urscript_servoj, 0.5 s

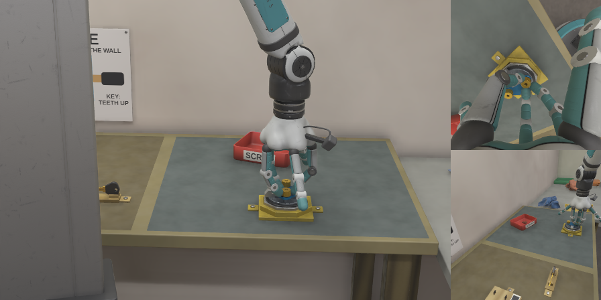R joints 75 48 102 0 29 -145, 195 -505 59, 0 0 -100, 34 94 0, 15, tips 0 -16 147, 113 -37 129, 9 12 147, -8 12 148, -113 -36 129. Torso joints 823. Camera -1098 -96 647, 91 -20 -35, -21 -98 1
servoj([1.3089, 0.8457, 1.7851, -0.0050, 0.5110, -2.5264])
rq_move(231)
set_thumb([0.000, -0.016, 0.147])
set_index([0.113, -0.037, 0.129])
set_middle([0.009, 0.012, 0.147])
set_ring([-0.008, 0.012, 0.148])
set_little([-0.113, -0.036, 0.129])
set_torso([0.823])

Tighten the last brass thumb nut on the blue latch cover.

servoj([1.3108, 0.8471, 1.7823, -0.0022, 0.5133, -1.4950])
rq_move(254)
set_thumb([0.000, -0.004, 0.142])
set_index([0.102, -0.033, 0.138])
set_middle([0.004, 0.005, 0.142])
set_ring([-0.004, 0.005, 0.142])
set_little([-0.102, -0.033, 0.139])
